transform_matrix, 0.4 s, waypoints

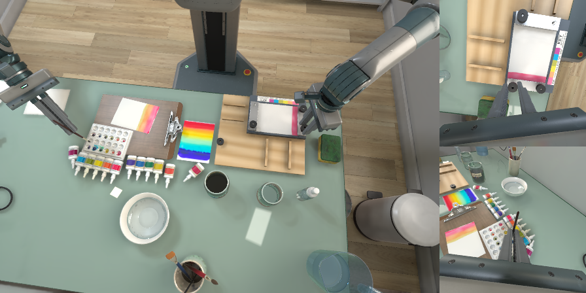R 653 -340 141, 48 48 -73, 71 -70 0, 5. L 528 387 66, 0 -1 -100, -96 -28 0, 25. Base. Camera 863 145 770, -31 -5 -95, -12 99 -1
right matrix: 0.514 0.711 0.480 0.653 0.522 -0.703 0.483 -0.340 0.681 0.003 -0.733 0.141; gripper: 0.005
left matrix: 0.278 -0.961 -0.003 0.528 -0.961 -0.278 -0.005 0.387 0.004 0.005 -1.000 0.066; gripper: 0.025
base: 0.000 0.000 0.000

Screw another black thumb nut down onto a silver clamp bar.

right matrix: 0.514 0.711 0.480 0.652 0.522 -0.703 0.483 -0.340 0.681 0.003 -0.733 0.141; gripper: 0.000
left matrix: 0.277 -0.961 -0.003 0.528 -0.961 -0.277 -0.005 0.387 0.004 0.004 -1.000 0.055; gripper: 0.019
